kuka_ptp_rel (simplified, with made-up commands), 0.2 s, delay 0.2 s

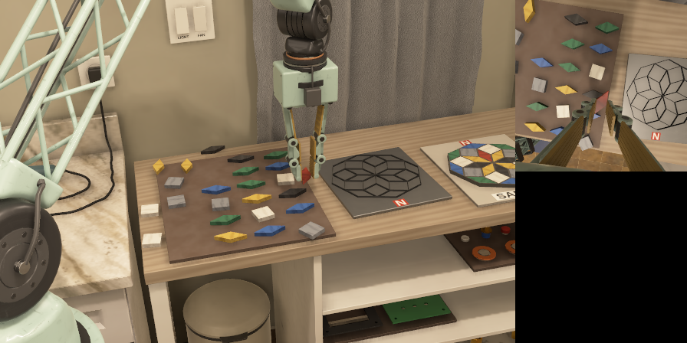R joints -24 45 101 1 35 -47, 749 317 84, -2 0 -100, 93 -35 -2, 25. Torso joints 151. Camera -43 -733 792, 47 74 -48, 83 -56 -6

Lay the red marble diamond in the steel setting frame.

PTP_REL {A1 2.24, A2 2.24, A3 -5.47, A4 0.01, A5 3.26, A6 -9.44}
GRIP(20.9)
